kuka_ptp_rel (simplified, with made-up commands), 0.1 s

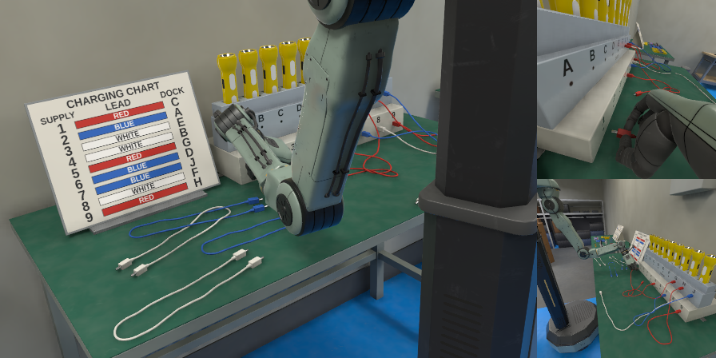R joints 26 17 89 -36 -81 93, 582 -375 27, 39 -16 -91, -39 -92 0, 0, tips 23 42 129, 26 68 132, 8 54 75, -14 51 67. Torso joints 632. Base. Camera -285 631 599, 59 -70 -40, -78 -62 -7

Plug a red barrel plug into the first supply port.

PTP_REL {A1 0.00, A2 0.40, A3 -0.50, A4 -0.01, A5 0.09, A6 0.07}
GRIP(0.4)
